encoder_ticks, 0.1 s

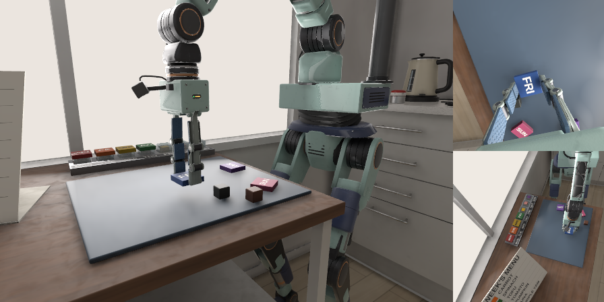R joints -4 48 -3 95 4 37 3, 557 12 64, 0 0 -100, -7 -100 0, 50. Torso joints 370. Base. Camera 868 475 235, -66 -72 -23, -74 68 0
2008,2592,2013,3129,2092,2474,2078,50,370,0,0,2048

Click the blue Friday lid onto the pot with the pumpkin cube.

2051,2546,2013,3170,2089,2480,2041,40,370,0,0,2048
